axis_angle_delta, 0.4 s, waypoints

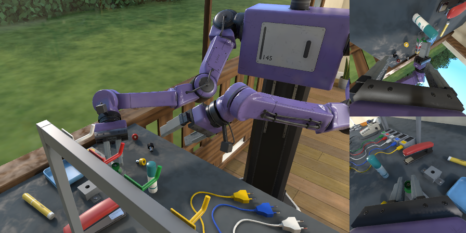R 690 -322 58, 61 61 -50, 71 -70 0, 21. L 571 -185 126, 20 -75 -63, 71 -34 62, 94. Camera 1092 118 548, -74 -44 -51, -51 86 -1

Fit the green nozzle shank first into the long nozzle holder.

right position: 0.1 0.0 -1.3; rotation: -0.84 -0.33 -0.44 0.1; gripper: 0.0
left position: 0.0 0.0 0.0
